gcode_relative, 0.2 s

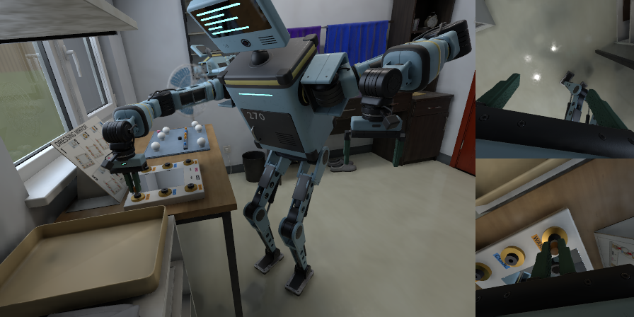R 654 -167 73, -1 0 -100, 68 -73 -1, 12. L 237 460 172, -1 1 -100, 41 -91 -1, 110. Base. Camera 927 646 474, -64 -66 -39, -69 72 -9

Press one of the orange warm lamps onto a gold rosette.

T1 G91 G1 X-0.2 Y0.5 Z-4.2 A0.0 B0.0 C0.0 S0.5
